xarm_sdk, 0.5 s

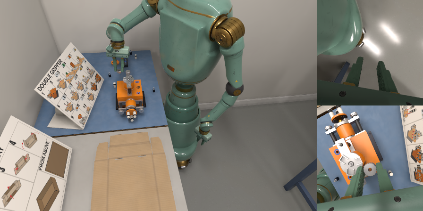R 413 -128 1008, 15 14 -98, 73 -68 1, 26. L 73 283 483, 0 0 -100, 2 100 0, 30. Base. Camera 833 674 1638, -47 -52 -71, -77 64 3
right.set_servo_cartesian([412.8, -128.4, 1008.3, 179.3, -11.9, 47.0])
right.set_gripper_position(198)
left.set_servo_cartesian([73.5, 282.6, 482.7, 179.9, -0.1, 179.1])
left.set_gripper_position(228)
base.move(0.0, 0.0, 0.0)

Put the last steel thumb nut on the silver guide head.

right.set_servo_cartesian([410.8, -45.7, 1010.8, 179.7, -12.4, 57.9])
right.set_gripper_position(1)
left.set_servo_cartesian([73.6, 282.3, 482.8, 179.9, -0.1, 179.1])
base.move(0.1, 0.1, 0.0)
